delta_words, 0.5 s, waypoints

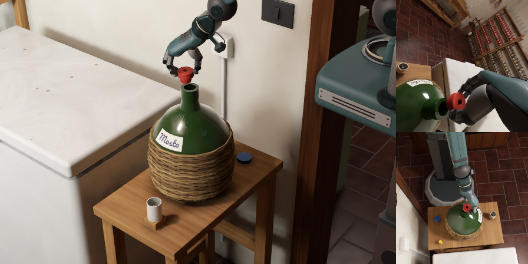R -48 861 1587, 7 96 28, -100 6 5, 39, tips 16 19 124, 21 73 125, 4 73 125. Camera 1958, -1 56 83, 100 2 0

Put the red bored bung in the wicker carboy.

R right 8 down 3 away 6 tipnear 1 cw 3 tipright 1 close 15t501515497i500491498m500496499
